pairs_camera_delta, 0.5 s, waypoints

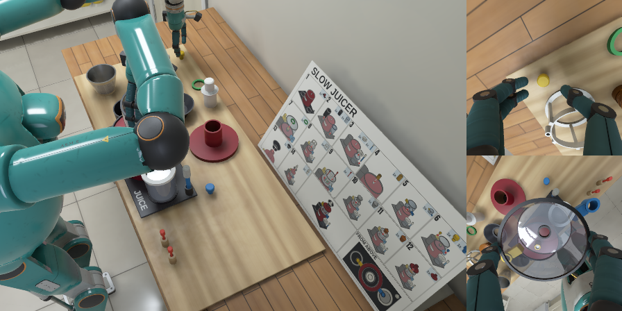R -194 -123 1035, 1 64 77, -33 73 -60, 126, tips 0 -76 145, 12 72 147, -12 71 146. L -184 -374 1519, -1 61 79, -5 79 -61, 51, tips 0 35 145, 12 -33 146, -12 -33 147. Base. Camera 1007, 0 -63 -78

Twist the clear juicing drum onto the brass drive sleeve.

R: position x=-50 y=-25 z=+34 rotation rx=+0.1 ry=-10.0 rz=-12.0 grip=-11 thumb thumb_x=+0 thumb_y=+39 thumb_z=+7 index index_x=+0 index_y=-30 index_z=+6 middle middle_x=+0 middle_y=-33 middle_z=+5 | L: position x=+0 y=+0 z=+0 grip=+1 thumb thumb_x=+0 thumb_y=+0 thumb_z=+0 index index_x=+0 index_y=-1 index_z=+0 middle middle_x=+0 middle_y=+0 middle_z=+0 | base forward=+0 left=+0 turn_left=+0.0
